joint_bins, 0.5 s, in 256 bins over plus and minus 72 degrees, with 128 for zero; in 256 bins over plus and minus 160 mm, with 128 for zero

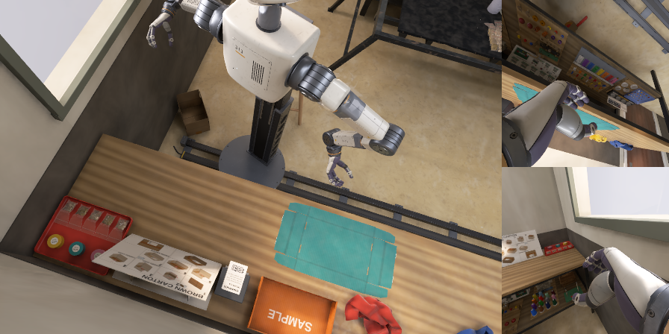R joints -47 10 78 88 118 -89 -43, 83 -532 1063, 49 60 -63, 87 -42 28, 59, tips 15 10 125, 21 84 126, 4 84 126, -12 85 121, -28 87 110. L joints -30 63 -74 100 -40 -83 31, 2 515 855, 15 97 -21, -47 25 85, 45, tips 16 -17 124, 22 -77 126, 4 -76 125, -13 -77 122, -28 -79 109. Torso joints 908. Base. Camera 740 407 2241, -33 -19 -92, -61 79 6

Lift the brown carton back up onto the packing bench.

122 120 139 117 107 144 97 158 128 128 128 128 128 128 128 128 128 128 128 128 128 128 128 128 128 128 128 128 128 128 119 128 128 128 128 128 128 128 128 128 128 128 128 128 128 128 128 128 128 128
